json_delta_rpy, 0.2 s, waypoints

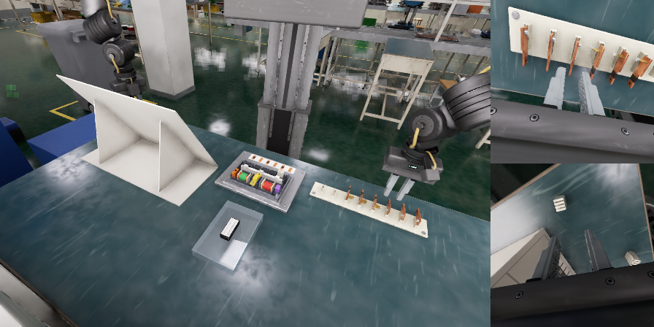R 151 -533 76, 0 0 -100, -90 43 0, 35. L 295 357 59, 0 0 -100, -20 -98 0, 20. Base. Camera 837 92 502, -75 -20 -62, -29 96 3

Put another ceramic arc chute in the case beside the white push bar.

{"right": {"position": {"x": -6.7, "y": -33.2, "z": -13.1}, "rotation": {"roll": -0.1, "pitch": 0.0, "yaw": -0.8}, "grip": 0.35}, "left": {"position": {"x": 0.4, "y": 0.1, "z": -0.2}}}
